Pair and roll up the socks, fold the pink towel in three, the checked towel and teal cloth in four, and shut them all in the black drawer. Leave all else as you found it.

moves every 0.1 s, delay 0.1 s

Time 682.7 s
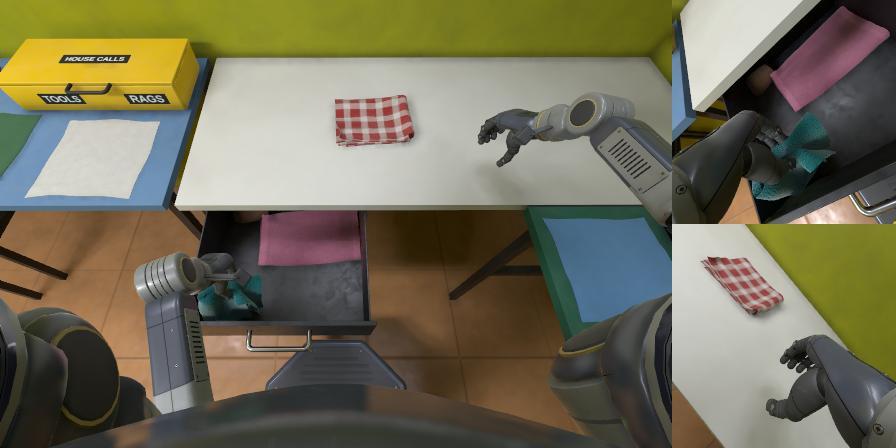C562 R593642374499600503466497594056t515511625i521582625m504582625r487583622l473585610e617581272 L438674299500595469500469405005t516465625i524445626m505445626r487454621l473451610e459625217 E500562

L498514503494500499500
L499513504494500499500
L499512506495500500500
L499511508496500500500
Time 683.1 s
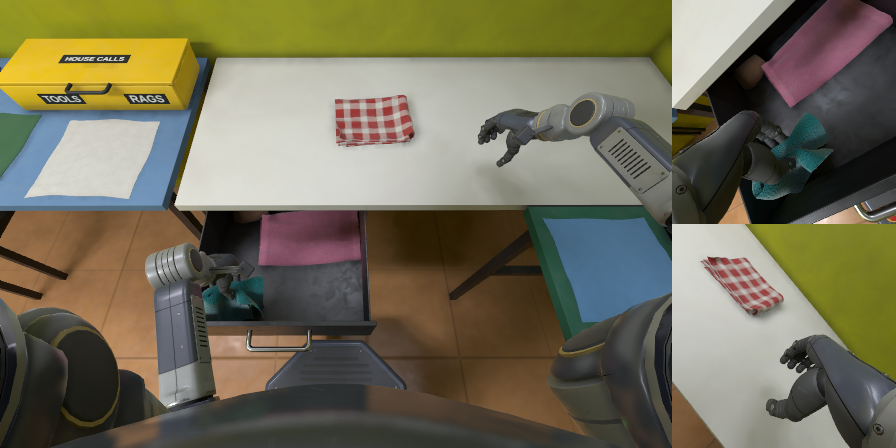C562 R593642374499600503466497594056t515511625i521582625m504582625r487583622l473585610e617581272 L438680301500592461500461408005t516465625i524445626m505445626r487454621l473451610e456628223 E500562

L499510510496500500500
L499510512495500500500
L499510512496500500500
L499510511496500500500
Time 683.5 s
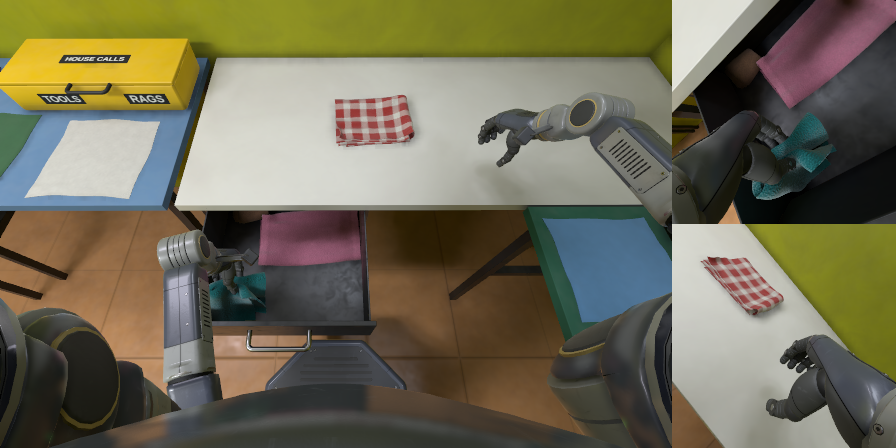C562 R593642374499600503466497594056t515511625i521582625m504582625r487583622l473585610e617581272 L438684305500589455500455411005t516465625i524445626m505445626r487454621l473451610e453630229 E500562

L499510510497500500500
L499510510498500500500
L499510510498500500500
L499510510497500500500
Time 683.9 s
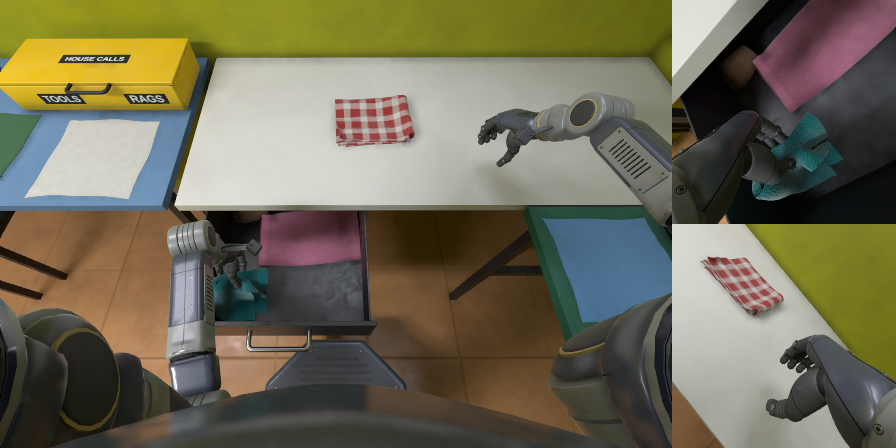C562 R593642373499600503466497594056t515511625i521582625m504582625r487583622l473585610e617581272 L437689310500587451500451413005t516465625i524445626m505445626r488454621l473451610e450631235 E500562

L499511509
L499511509498500500500
L499511509498500500500
L499511509498500500500
